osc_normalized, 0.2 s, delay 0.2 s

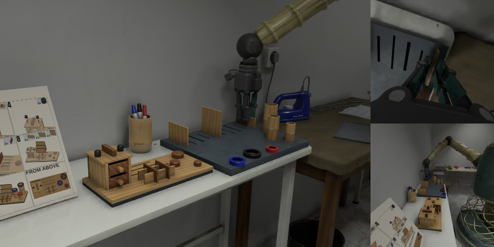R 700 -275 56, -1 0 -100, -10 -99 0, 18. Camera 21 766 377, 65 -71 -28, -73 -68 2

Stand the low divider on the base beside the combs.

[0.000, 0.000, 0.000, 0.000, 0.000, 0.000, 1.00]
